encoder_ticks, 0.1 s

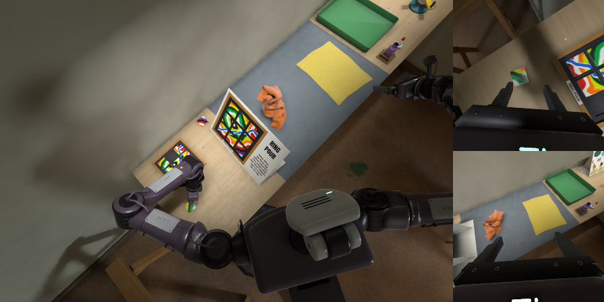R joints 46 112 -39 102 -51 19 -86, 486 -546 441, 68 6 -73, 11 -99 2, 110. L joints 84 58 -121 111 -78 -18 51, 323 342 82, -16 30 -94, 98 -5 -18, 64. Torso joints 879. Base. Camera 107 155 1251, 32 -3 -95, -24 -97 -5
2573,3327,1605,3208,1471,2262,1064,110,3004,2702,677,3308,1166,1838,2630,64,879,0,0,2048

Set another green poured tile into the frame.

2573,3327,1606,3207,1470,2262,1064,110,2989,2707,671,3324,1151,1807,2752,64,879,0,0,2048
